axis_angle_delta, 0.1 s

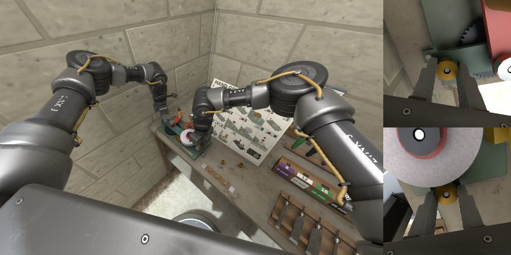R 481 47 67, 0 0 -100, 84 -55 0, 28. L 629 292 67, 0 -1 -100, -83 -56 0, 27. Base. Camera 127 16 620, 64 14 -76, 21 -98 0

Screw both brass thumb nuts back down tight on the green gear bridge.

right position: -0.2 0.2 0.0; rotation: 0.00 0.00 -1.00 28.5; gripper: 0.0
left position: 0.0 0.1 0.0; rotation: 0.02 0.00 -1.00 28.5; gripper: 0.0
base: 0.0 0.0 0.0
